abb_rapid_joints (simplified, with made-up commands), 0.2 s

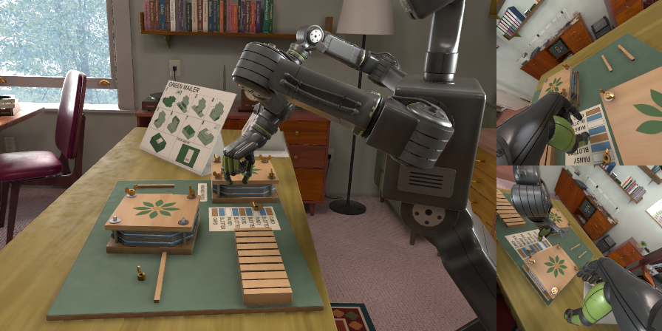R joints 106 64 -80 105 105 -74 -2, 463 -239 270, 0 0 -100, 69 72 0, 65, tips 15 7 124, 21 87 125, 4 87 125, -13 87 121, -27 90 109. L joints 110 8 -116 100 79 -89 133, 476 36 103, 0 0 -100, -74 -67 0, 14, tips 15 -27 125, 15 -67 126, 6 -43 74, -10 -40 66, -22 -39 60. Torso joints 395. Base. Camera 23 1074 508, 36 -88 -31, -92 -38 2
T_ROB_R: MoveAbsJ [105.6,64.1,-80.3,105.0,104.5,-74.1,-2.1], v10, fine, tool0;
T_ROB_R: g_MoveTo 65.2;
T_ROB_R: Set_thumb [15.1,6.8,124.5];
T_ROB_R: Set_index [20.8,87.1,125.5];
T_ROB_R: Set_middle [3.7,86.9,125.4];
T_ROB_R: Set_ring [-13.0,87.3,121.1];
T_ROB_R: Set_little [-27.2,89.6,108.9];
T_ROB_L: MoveAbsJ [110.4,7.6,-115.6,100.2,78.6,-89.4,132.7], v10, fine, tool0;
T_ROB_L: g_MoveTo 13.7;
T_ROB_L: Set_thumb [15.3,-26.6,124.6];
T_ROB_L: Set_index [15.3,-67.1,125.7];
T_ROB_L: Set_middle [6.2,-43.4,74.1];
T_ROB_L: Set_ring [-10.1,-40.4,65.8];
T_ROB_L: Set_little [-21.5,-38.6,59.9];
Set_torso [395.4];
Set_base [0.0,0.0,0.0];

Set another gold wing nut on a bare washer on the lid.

T_ROB_R: MoveAbsJ [105.5,64.2,-80.4,105.1,104.4,-73.9,-2.1], v10, fine, tool0;
T_ROB_R: g_MoveTo 65.6;
T_ROB_R: Set_thumb [15.2,6.5,124.5];
T_ROB_R: Set_index [20.7,87.3,125.5];
T_ROB_R: Set_middle [3.8,87.1,125.4];
T_ROB_R: Set_ring [-12.9,87.5,121.1];
T_ROB_R: Set_little [-27.1,89.6,108.9];
T_ROB_L: MoveAbsJ [107.6,1.9,-116.3,101.2,79.9,-90.5,142.1], v300, fine, tool0;
T_ROB_L: Set_thumb [15.2,-26.6,124.7];
T_ROB_L: Set_index [15.5,-66.9,125.7];
T_ROB_L: Set_middle [6.6,-43.4,74.3];
T_ROB_L: Set_ring [-10.2,-40.4,64.9];
T_ROB_L: Set_little [-21.3,-38.6,59.9];
Set_torso [396.5];
